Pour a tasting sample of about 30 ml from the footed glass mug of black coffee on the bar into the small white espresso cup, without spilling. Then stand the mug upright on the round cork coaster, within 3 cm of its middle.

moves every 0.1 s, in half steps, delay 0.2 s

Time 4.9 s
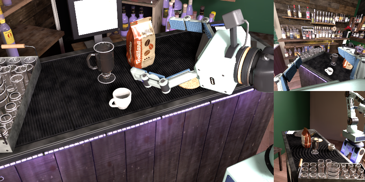C540 R507575378421515560554469579138e634535376

hold
Re494500511
Re482498528
Re475498538
Re472498540
Re471500539
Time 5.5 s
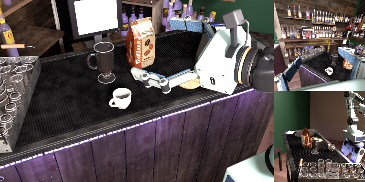C540 R507575378421515560553469579138e633535379

R500498500e470502538
Re468502539
Re467502538
Re465504536
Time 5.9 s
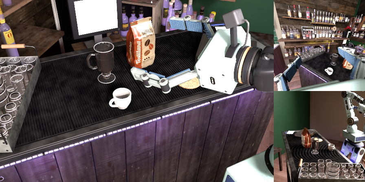C540 R507575378421515559553469579138e627535388

Re465506536
Re463508536
R500498500e461508535
R501498499501500501500e460508533
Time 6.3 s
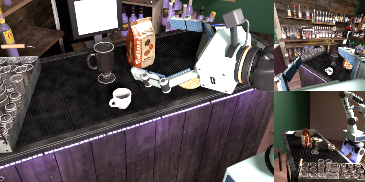C540 R507575378421516559553470579138e619536396

R497502506e466508528
R484508518500502500500e480506519
R470514535497502500500
R452522551494502500500
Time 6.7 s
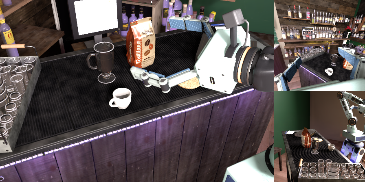C540 R506575379421515559553469579138e611538404

R442530567490502498500e503502503
R436536572489500497500e497504508
R436540575487500498500e491502505
R439540575486500497500e487498501
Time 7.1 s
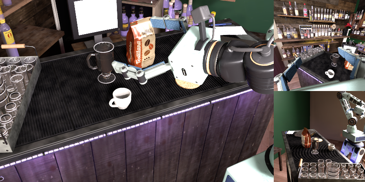C540 R495581391422519560555473579138e611538404

R439542575485500495500e483500502
R439544578482500495500e477502508
R442544578482500495500e474506514
R445542578480500494500e473510521
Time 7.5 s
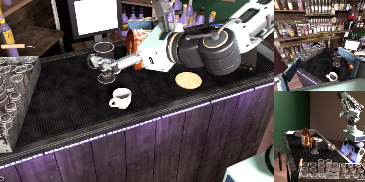C540 R482590408424528558555480581138e608537404

R447544581478500491500e472518532
R452544583476498490500e478524541
R459544587476496487500e479528545
R467544590475496483500e482532548
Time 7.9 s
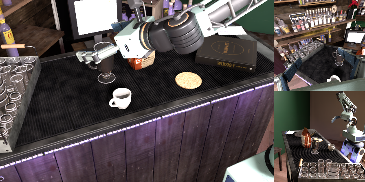C540 R470600425426541554555490583138e601539408

R477542589474496478500e482542553
R490540585475496474500e485560568
R504536579476496473500e483566569
R516536574478496471500
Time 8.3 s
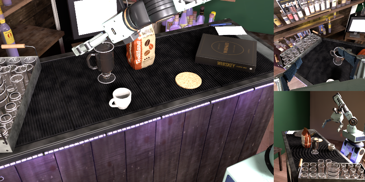C540 R463610444433560543552497585138e596547419

R523530564481496469500
R529526556482496470500
R530520549486496474500
R532512542489498477500
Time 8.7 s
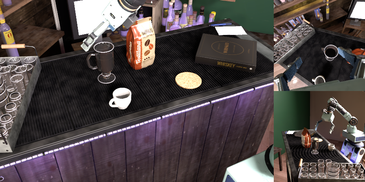C540 R467617459448580529549500587138e592560431

R525508529490500481500
R517506520495500489500
R510502513499500493500
hold
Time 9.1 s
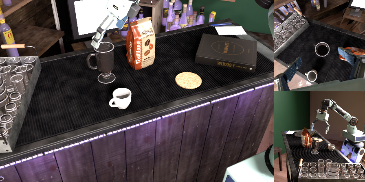C540 R473620467460590520547501588138e587566435

R500500500
hold
hold
R497508503500500500460
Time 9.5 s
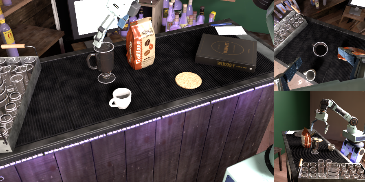C540 R474620468462590520547500588138e586566435

R490520507
R484540512
R481554515
R481562515
R484564512
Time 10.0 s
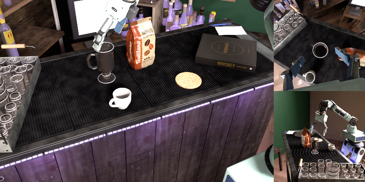C540 R472625470463591520547500588115e584568436

R490556507
R496550504
R497540503
R499532501
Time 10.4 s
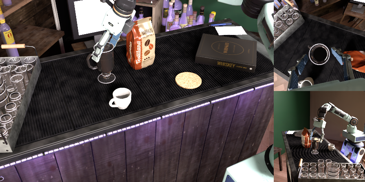C540 R469638472463591520547500588098e581574439

R499522501
R500514500
hold
hold
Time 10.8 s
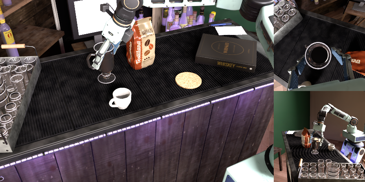C540 R468646473462590520547500588098e581577441

hold
R500500500500500500460
R500500500500500500460
R500500500500500500460
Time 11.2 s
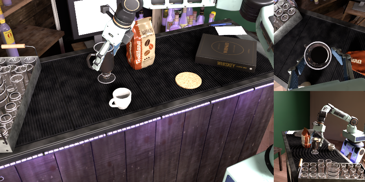C540 R469646473462590520547500588098e581577441

R500500500500500500460
R500500500500500500460
R500500500500500500460
R500500500500500500490
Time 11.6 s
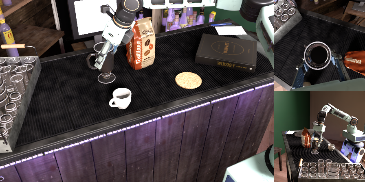C540 R469646473462590520547500588065e581577441

R500500500500500500490
R500500500500500500490
hold
hold
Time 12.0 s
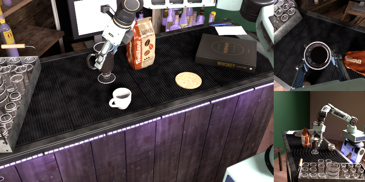C540 R469646473462590520547500588065e581577441

hold
hold
R500492497
R500480494
R503460486500502500500
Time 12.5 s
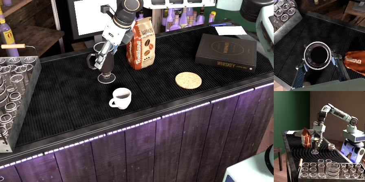C540 R469646473462590520547500588065e581577441

R506446475497504500500
R509438452490508501500
R515440432482514501500
R519450418479520501500
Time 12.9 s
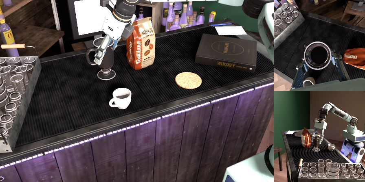C540 R469638468463591519549502587065e581574439

R519460410476522501500
R519472407473522501500
R520480408473524501500
R520488408473524501500
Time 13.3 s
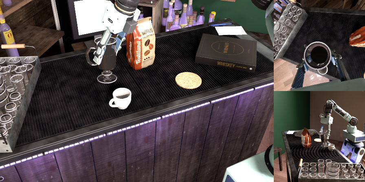C540 R473628450464593509562516577065e585566435

R520494411474524502500
R517498414472522502500
R519502421473522501500
R514504434477520500500
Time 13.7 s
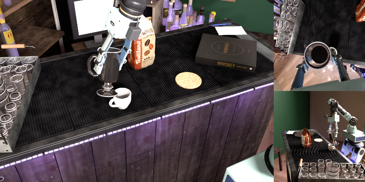C540 R477626431463593498574530560065e590561432

R511506448483514500500
R508504465487510501500
R505502479491506503500
R503498489496502501500
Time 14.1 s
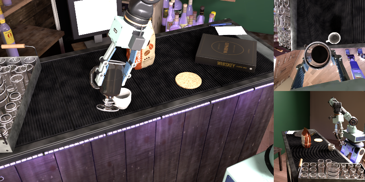C540 R480628418462592489581538545065e594559431

hold
hold
hold
hold
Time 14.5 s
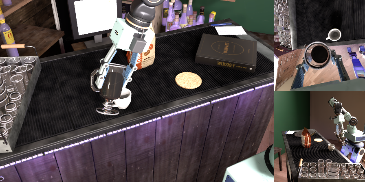C540 R480628416462591487581540542065e595559431

hold
hold
R503510503494500503500
R503526506489500503500
